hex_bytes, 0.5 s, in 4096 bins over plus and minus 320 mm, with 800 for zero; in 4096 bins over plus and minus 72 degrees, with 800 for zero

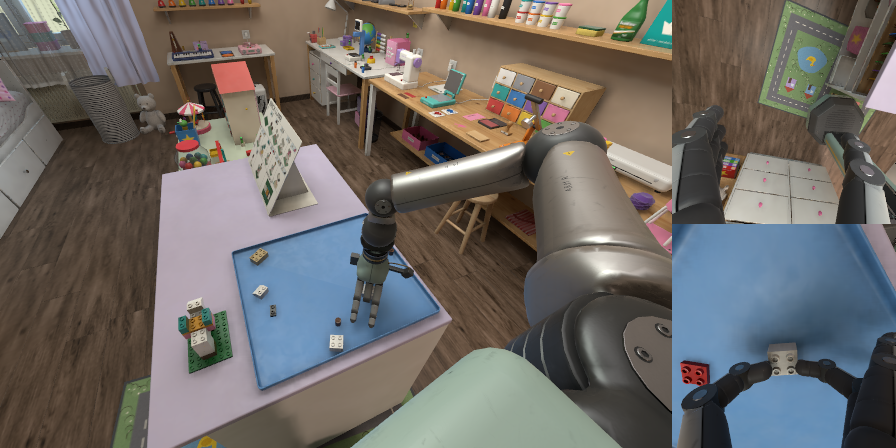R 93 650 423, 0 100 0, -27 0 -96, 23, tips 0 -21 129, 23 100 131, 0 19 130, -23 100 132. L -666 345 -60, 0 100 0, 85 0 52, 126, tips 0 76 145, 23 -74 147, 0 -74 147, -23 -74 147. Base. Head -32 43. Camera 676, 0 69 72, 100 0 0

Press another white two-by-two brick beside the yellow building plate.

7FD80380A800800800FB88008197F18007EF8118007CB7EE8007E8816800800800800800800000800800800800800800800800800800800800800800800800800
